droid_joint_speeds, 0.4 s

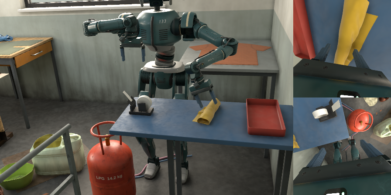R joints 100 20 -83 99 -79 99 -100, 416 -32 267, 0 0 -100, 0 -100 0, 110. L joints 65 56 -78 92 55 -94 30, 486 397 60, 4 40 -91, -11 -91 -40, 72. Torso joints 438. Base. Camera 1978 623 769, -86 -33 -40, -33 94 -7

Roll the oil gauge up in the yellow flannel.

[0.00, 0.01, 0.00, 0.00, 0.00, 0.00, 0.00, 0.00, -0.25, 0.13, 0.56, -1.08, 1.61, 0.28, -1.42, 0.35, 0.000, 0.000, 0.000, 0.000]
